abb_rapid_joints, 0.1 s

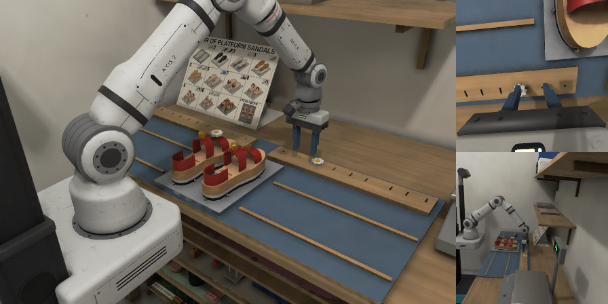R joints 15 44 93 0 44 -13, 625 -150 833, 0 1 -100, 4 100 1, 46. Torso joints 465. Base. Camera -320 -633 1390, 68 56 -48, 62 -78 -3
MoveAbsJ [15.0,43.6,92.9,0.5,43.7,-13.0], vmax, fine, tool0;
g_MoveTo 46.0;
Set_torso [465.2];
Set_base [0.0,0.0,0.0];

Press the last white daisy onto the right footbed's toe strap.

MoveAbsJ [17.0,47.1,87.9,0.2,44.9,-14.9], vmax, fine, tool0;
